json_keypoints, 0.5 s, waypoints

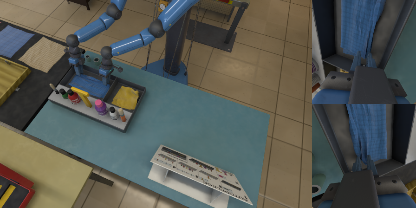R 674 -299 863, 32 13 -94, 92 19 34, 20. L 632 -101 863, 34 0 -94, -92 -20 -34, 20. Base. Camera 1034 542 1911, -39 -24 -89, -56 83 2
{"right": {"points": [635.9, -314.2, 975.9, 656.2, -302.4, 856.6, 692.8, -294.7, 870.2]}, "left": {"points": [590.9, -101.2, 975.3, 613.8, -104.6, 855.8, 650.6, -96.8, 869.4]}, "base": [0.0, 0.0, 0.000]}

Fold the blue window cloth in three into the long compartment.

{"right": {"points": [602.3, -320.8, 1080.6, 624.1, -308.8, 961.5, 660.5, -301.2, 975.6]}, "left": {"points": [559.6, -108.1, 1080.2, 582.4, -111.5, 960.8, 619.2, -103.6, 974.3]}}
